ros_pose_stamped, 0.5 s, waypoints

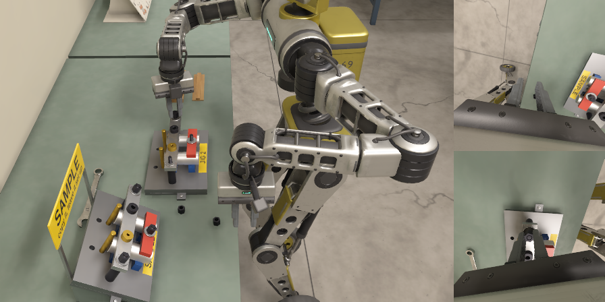R 373 -40 114, 0 -1 -100, -98 -19 0, 16. L 240 450 173, 0 0 -100, 100 -10 0, 26. Base. Camera 355 1099 924, -9 -76 -65, -99 12 0
right_pose: {position: {x: 0.3734, y: -0.0397, z: 0.1140}, orientation: {x: 0.773, y: -0.635, z: 0.003, w: 0.003}}
right_gripper: {position: 0.0162}
left_pose: {position: {x: 0.2397, y: 0.4501, z: 0.1726}, orientation: {x: 0.741, y: 0.671, z: 0.001, w: 0.001}}
left_gripper: {position: 0.0257}
base: {forward: 0.0000, left: 0.0000, turn_left: 0.000}

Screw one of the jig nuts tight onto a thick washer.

right_pose: {position: {x: 0.3735, y: -0.0396, z: 0.1140}, orientation: {x: 0.774, y: -0.634, z: 0.003, w: 0.003}}
right_gripper: {position: 0.0300}
left_pose: {position: {x: 0.2396, y: 0.4501, z: 0.1726}, orientation: {x: 0.741, y: 0.671, z: 0.001, w: 0.001}}
base: {forward: -0.0001, left: 0.0000, turn_left: 0.000}
